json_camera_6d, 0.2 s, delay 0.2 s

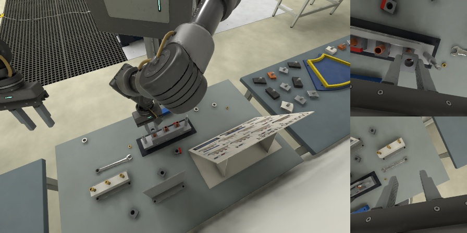R -399 22 464, 8 78 62, -98 17 -9, 42. L -101 57 703, 9 66 75, -90 38 -23, 27. Base. Camera 741, -1 -53 -85
{"right": {"position": [-0.399, 0.022, 0.464], "rotation": [0.176, 0.598, -0.782, -0.981, 0.170, -0.091], "gripper": 0.042}, "left": {"position": [-0.101, 0.057, 0.703], "rotation": [0.430, 0.654, -0.622, -0.899, 0.376, -0.225], "gripper": 0.027}, "base": [0.000, 0.000, 0.000]}

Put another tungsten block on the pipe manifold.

{"right": {"position": [-0.399, 0.022, 0.464], "rotation": [0.176, 0.597, -0.783, -0.981, 0.171, -0.091], "gripper": 0.042}, "left": {"position": [-0.101, 0.059, 0.705], "rotation": [0.430, 0.654, -0.622, -0.899, 0.376, -0.226], "gripper": 0.000}, "base": [0.000, 0.000, 0.000]}
